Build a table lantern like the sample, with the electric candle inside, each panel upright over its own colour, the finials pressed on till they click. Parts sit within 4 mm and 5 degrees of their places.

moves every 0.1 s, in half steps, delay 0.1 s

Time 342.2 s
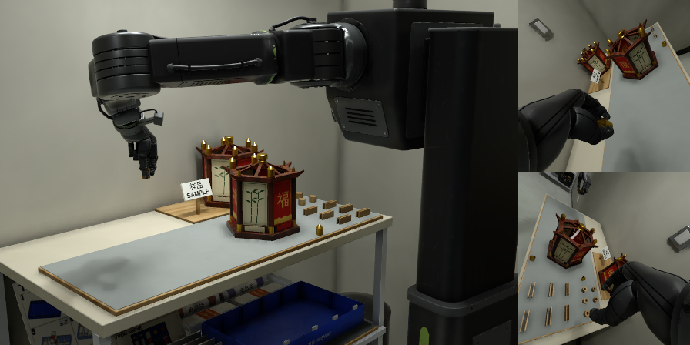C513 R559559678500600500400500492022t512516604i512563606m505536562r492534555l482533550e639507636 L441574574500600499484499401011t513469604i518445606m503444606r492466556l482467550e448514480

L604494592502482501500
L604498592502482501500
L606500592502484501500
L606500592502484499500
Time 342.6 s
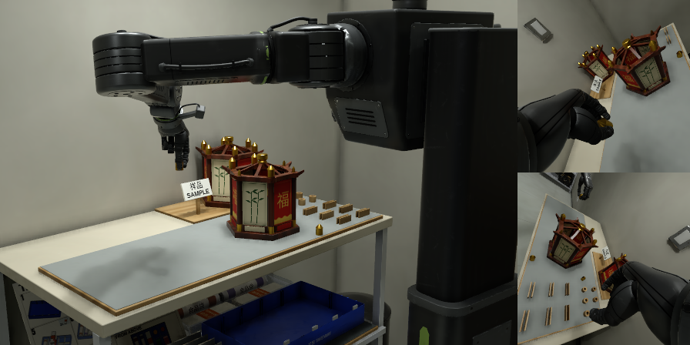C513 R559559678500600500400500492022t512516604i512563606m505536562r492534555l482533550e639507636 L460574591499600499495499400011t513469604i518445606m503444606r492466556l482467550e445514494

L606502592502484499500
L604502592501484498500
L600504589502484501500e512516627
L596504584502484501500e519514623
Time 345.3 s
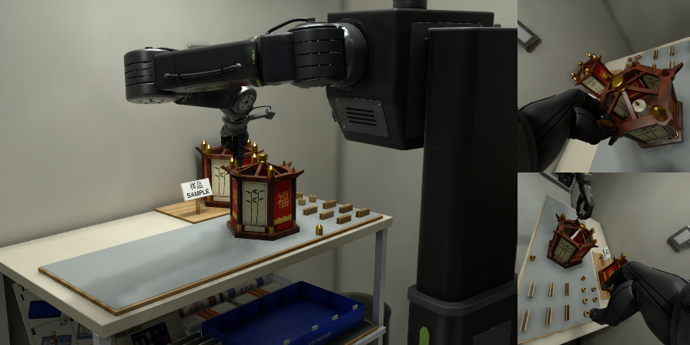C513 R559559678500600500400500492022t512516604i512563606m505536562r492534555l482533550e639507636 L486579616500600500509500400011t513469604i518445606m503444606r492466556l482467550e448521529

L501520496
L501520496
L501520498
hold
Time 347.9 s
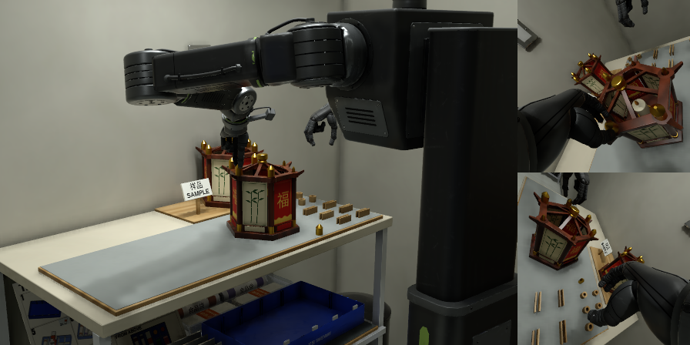C513 R540580676501600499400501504039t513513605i520565606m505564606r492534555l482533550e623513641 L486575615499600500509500400030t513479604i518437606m503436605r492466556l482467550e448519528

R413596485501520502500m500498499e408540511 L453434436501506498500i501501500m502501500
R413596485501518502500t500507499i499495499m500495499r500500498l500500498e403546505 L433450412501508498500i501501500
R413596483504516501500t500501500i500499500m500499500r499500500l501500500e401552498 L424460399501512498500t500501500
R419592485i500501500m500501500e403554491 L421468394498514499500
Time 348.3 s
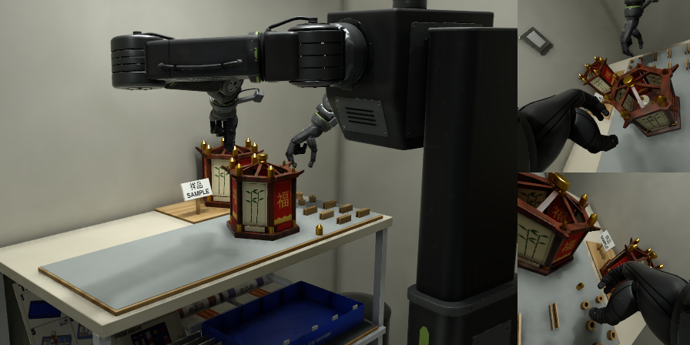C513 R526596674500600499401501514030t513518604i520560605m505560605r492534554l482533549e609520642 L477566604500600501505501400033t513483604i520437606m505437605r492466556l482467550e444513513

R429586487502506501500r500500501l500500501e409558484 L421472394498516499500
R447572490e426558482 L420476396498514499500
R465556493 L422478396500514500500
R481534495 L427480402500512500500
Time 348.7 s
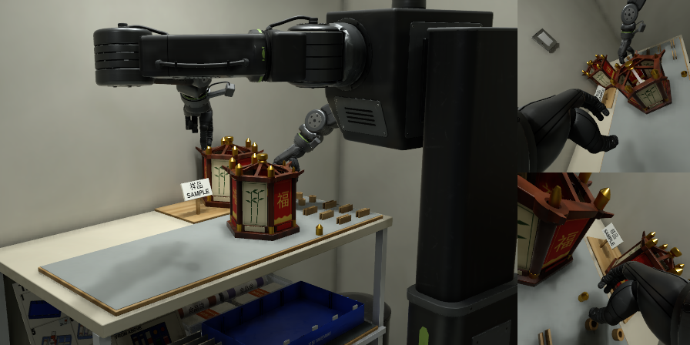C513 R516609673501600499401501516034t513516605i520562605m505562605r492534555l482533550e596529640 L464562587500600501497501400034t513484604i520437606m505437605r492466556l482467550e445511491

L434482408500510500500
L443484425498508499500
R502502499 L457488443498506499500
L474494466
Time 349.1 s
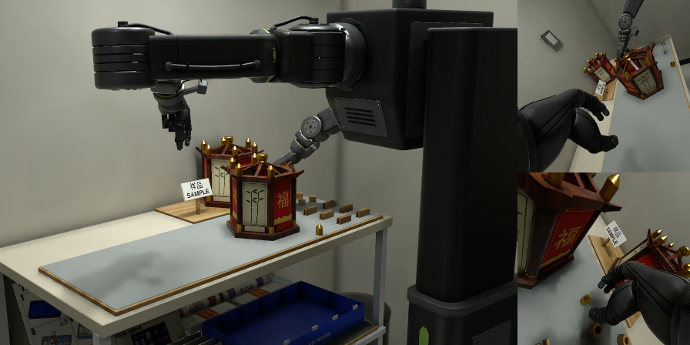C513 R514611673500600500401500516034t513516605i520562605m505562605r492534555l482533550e594531639 L453559574500600501491501400034t513484604i520437606m505437605r492466556l482467550e449511477

hold
L498498493
hold
hold
hold
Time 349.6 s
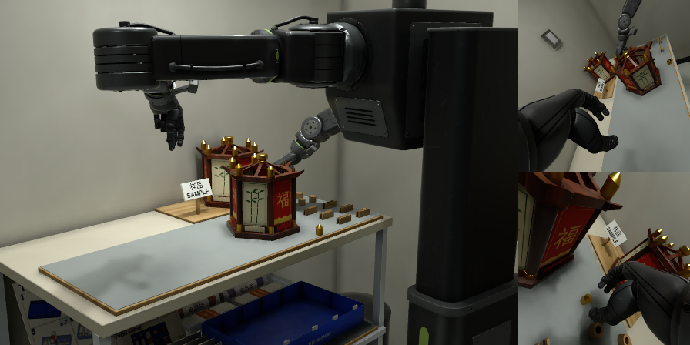C513 R514611673500600500401500516034t513516605i520562605m505562605r492534555l482533550e594531639 L452559572500600500491500400034t513484604i520437606m505437605r492466556l482467550e450511475

hold
hold
hold
L504498501
L505498503
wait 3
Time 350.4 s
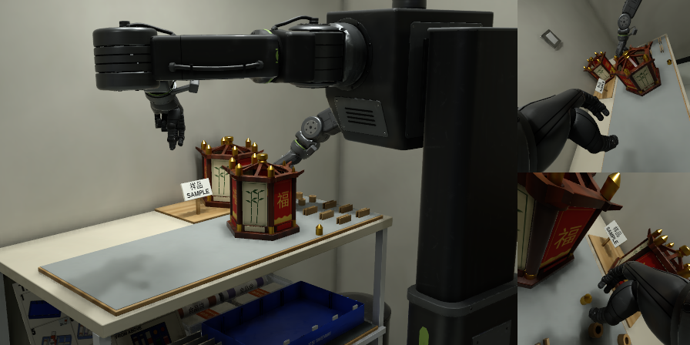C513 R514611673500600500401500516034t513516605i520562605m505562605r492534555l482533550e594531639 L452559573500600500491500400034t513484604i520437606m505437605r492466556l482467550e450511475

hold
R495514495
R489530493
R488546493
R491550494
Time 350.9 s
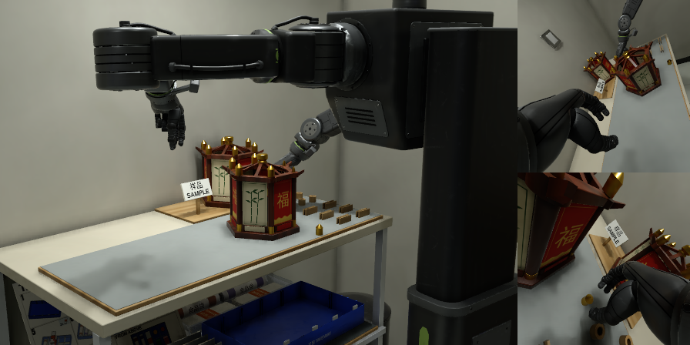C513 R513614672500600500401500516034t513516605i520562605m505562605r492534555l482533550e592534638 L452559573500600500491500400034t513484604i520437606m505437605r492466556l482467550e450511475

R497550495
R501546496
R502532499
hold
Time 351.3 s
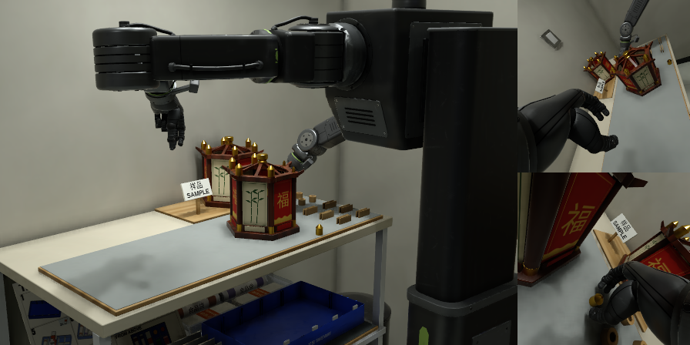C513 R512622672500600499401501516034t513516605i520562605m505562605r492534555l482533550e589541635 L452559573500600500491500400034t513484604i520437606m505437605r492466556l482467550e450511475

hold
hold
hold
hold
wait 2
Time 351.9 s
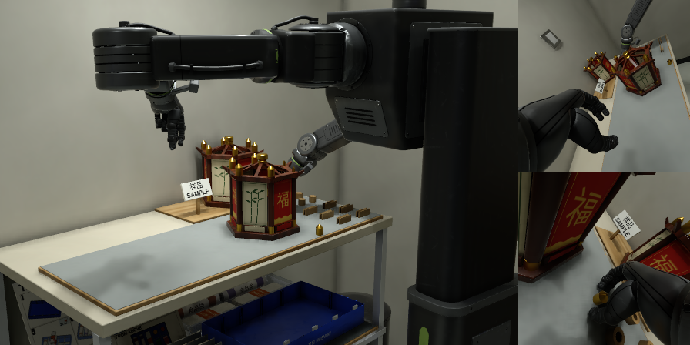C513 R512623672500600500401500516034t513516605i520562605m505562605r492534555l482533550e588542634 L452559573500600500491500400034t513484604i520437606m505437605r492466556l482467550e450511475

R502496499
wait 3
Rt500506500i498498500m499498501
Rt500505500
Rt500505500
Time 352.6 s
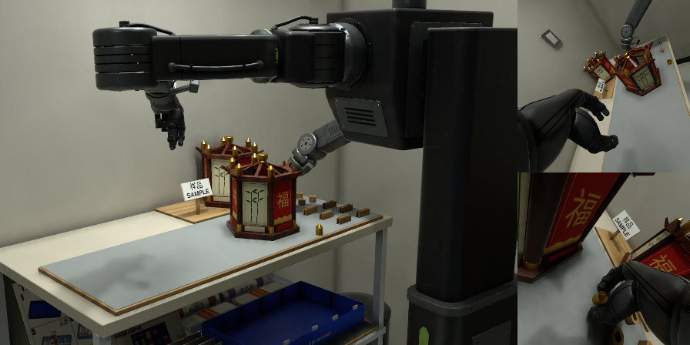C513 R512623672500600500401500516028t513521605i518561605m504561606r492534555l482533550e588541634 L452559573500600500491500400034t513484604i520437606m505437605r492466556l482467550e450511475

Rt500505500i499498500m499497500
Rt500505500m499497500
Rt501505500i500498500m499497500
Rt501505500i500498501m500497500
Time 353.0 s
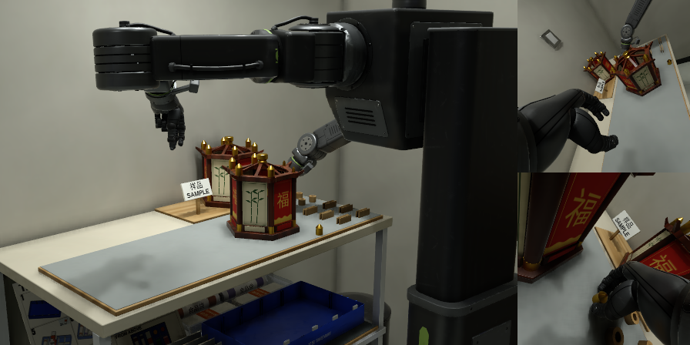C513 R512623672500600500401500516020t513526605i518559605m503558606r492534555l482533550e588541634 L452559573500600500491500400034t513484604i520437606m505437605r492466556l482467550e450511475

Rt501505499i500498500m500497499
Rt500503500i500497500
Ri500497499
Rm500499500
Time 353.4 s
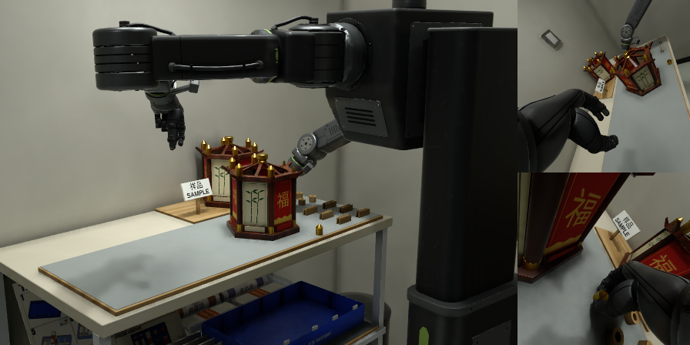C513 R512623672500600500401500516014t514529605i518556606m503555605r492534555l482533550e588541634 L452559573500600500491500400034t513484604i520437606m505437605r492466556l482467550e450511475

Ri500497499
Rt500502499
Rt499501499i500498500
R505490497
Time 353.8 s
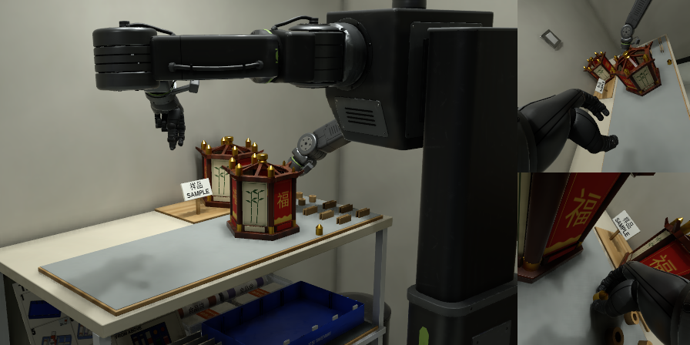C513 R512623672500600500401500516013t513529604i518555605m503555605r492534555l482533550e588541634 L452559573500600500491500400034t513484604i520437606m505437605r492466556l482467550e450511475

R505474497t499503499i499498500
R504452493500494500500t499504499
R505430483500486500500t499506499i499498500e526448526
R507408475500476500500e536436528
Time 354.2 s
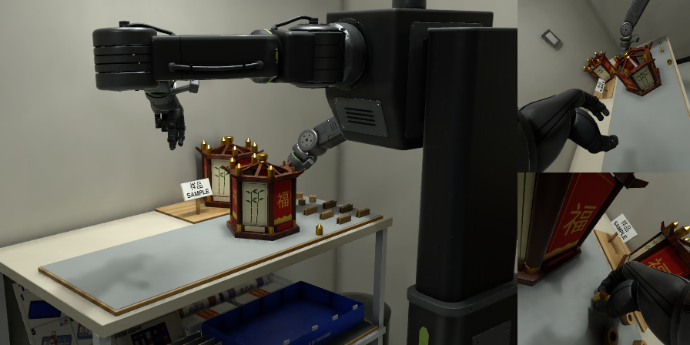C513 R512617671500600500401500514013t512530604i517555606m503555605r492534555l482533550e591537637 L452559573500600500491500400034t513484604i520437606m505437605r492466556l482467550e450511475

R509388465500468500500e544428528
R511376459500464500500e545428524
R512368456498460499500e542430520
R511368451498456499500e540438513
